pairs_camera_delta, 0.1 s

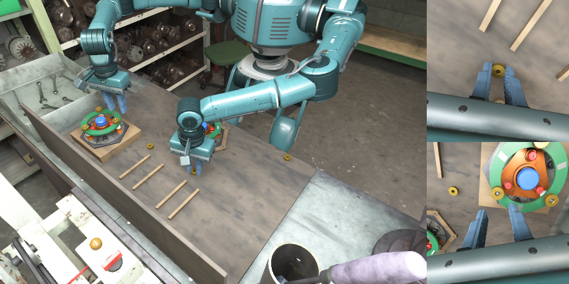R -294 -106 826, 0 70 71, -95 -22 22, 33. L -55 79 781, 0 70 71, -94 -24 24, 19. Base. Camera 650, 0 -70 -71

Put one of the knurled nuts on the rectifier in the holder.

R: position x=+0 y=+0 z=+0 | L: position x=+0 y=-21 z=-13 rotation rx=+0.1 ry=-13.7 rz=-13.2 grip=-19 | base forward=+0 left=+0 turn_left=+0.0
